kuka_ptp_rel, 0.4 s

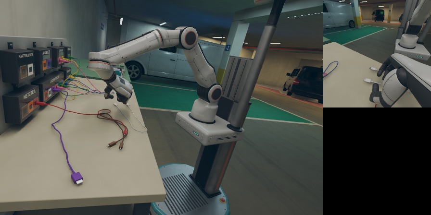R joints 2 39 81 -70 122 152, 564 -178 907, 3 -53 -84, -100 -2 -2, 15, tips 24 41 155, 24 92 157, 9 62 105, -14 57 93, -30 56 85. Torso joints 448. Base. Camera 821 722 1210, -50 -81 -31, -86 47 18

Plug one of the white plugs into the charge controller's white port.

PTP_REL {A1 1.50, A2 2.04, A3 -2.30, A4 -1.04, A5 1.19, A6 -1.18}
GRIP(14.0)
